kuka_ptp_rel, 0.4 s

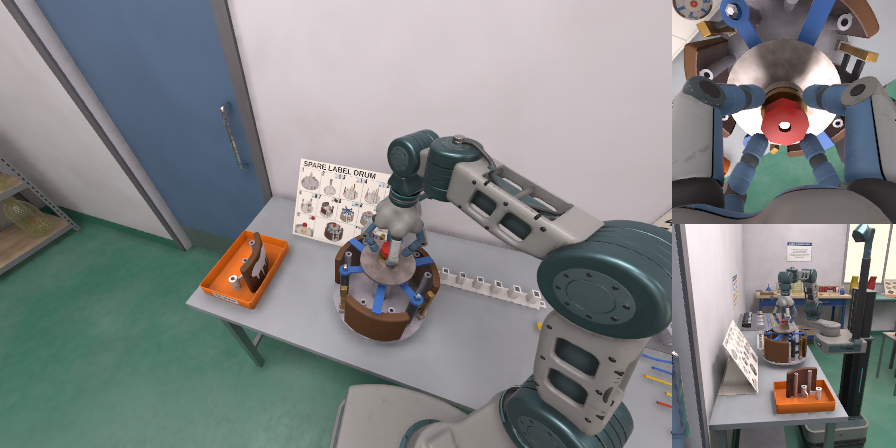R joints 51 -99 15 81 -1 84 -137, 428 162 262, 0 0 -100, -100 -9 0, 57, tips 0 -38 157, 38 0 158, 0 38 157, -38 0 157. Torso joints 585. Base. Camera 18 186 739, 68 20 -71, 28 -96 0

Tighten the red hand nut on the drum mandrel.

PTP_REL {A1 1.95, A2 -1.85, A3 1.31, A4 -1.98, A5 0.20, A6 0.60, A7 -7.23}
GRIP(28.6)
SET_thumb({thumb_x 0.0, thumb_y 8.1, thumb_z -1.2})
SET_index({index_x -8.5, index_y 0.0, index_z -2.1})
SET_middle({middle_x 0.0, middle_y -9.7, middle_z -1.7})
SET_ring({ring_x 10.0, ring_y 0.0, ring_z -1.7})
